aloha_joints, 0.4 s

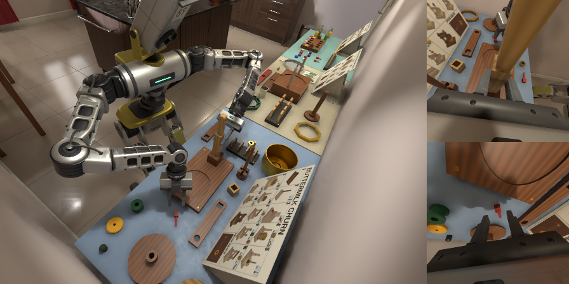R joints 89 41 -104 111 -119 85 -67, 466 -200 843, 32 -25 -91, 63 78 0, 38. L joints 90 64 -99 124 -68 31 -34, 395 75 945, 18 -80 -57, -98 -22 0, 30. Torso joints 357. Base. Camera 749 -394 1581, -42 52 -74, 68 72 12
[1.565, 1.109, -1.735, 2.160, -1.192, 0.541, -0.585, 0.27, 1.550, 0.720, -1.807, 1.932, -2.072, 1.491, -1.171, 0.35, 0.357, 0.000, 0.000, 0.000]

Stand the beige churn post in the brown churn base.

[1.540, 1.105, -1.743, 2.153, -1.202, 0.522, -0.604, 0.00, 1.550, 0.720, -1.807, 1.933, -2.072, 1.492, -1.171, 0.35, 0.357, 0.000, 0.000, 0.000]
